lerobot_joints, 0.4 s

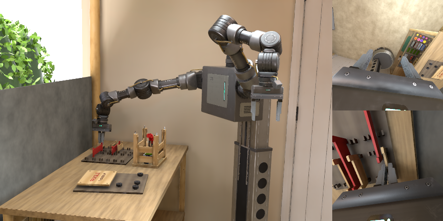R joints 81 32 -123 24 -56 39 40, 645 -517 54, 12 17 -98, 83 -56 0, 6. L joints 134 12 86 112 65 37 19, 280 610 383, -1 0 -100, 89 -46 -1, 80. Torso joints 776. Base. Camera 1182 1769 618, -39 -91 -15, -92 39 2
{"right_j1.pos": 81.1, "right_j2.pos": 32.5, "right_j3.pos": -122.5, "right_j4.pos": 24.2, "right_j5.pos": -56.4, "right_j6.pos": 39.0, "right_j7.pos": 39.7, "right_grip.pos": 5, "left_j1.pos": 133.5, "left_j2.pos": 12.0, "left_j3.pos": 86.3, "left_j4.pos": 111.6, "left_j5.pos": 65.0, "left_j6.pos": 36.5, "left_j7.pos": 19.4, "left_grip.pos": 73, "t1.pos": 776.5, "forward.pos": 0.0, "left.pos": 0.0, "turn_left.pos": 0.0}

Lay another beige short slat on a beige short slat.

{"right_j1.pos": 82.8, "right_j2.pos": 33.4, "right_j3.pos": -121.4, "right_j4.pos": 26.0, "right_j5.pos": -58.5, "right_j6.pos": 37.5, "right_j7.pos": 38.8, "right_grip.pos": 0, "left_j1.pos": 133.5, "left_j2.pos": 12.0, "left_j3.pos": 86.3, "left_j4.pos": 111.7, "left_j5.pos": 65.0, "left_j6.pos": 36.5, "left_j7.pos": 19.4, "left_grip.pos": 73, "t1.pos": 776.6, "forward.pos": 0.0, "left.pos": 0.0, "turn_left.pos": 0.0}
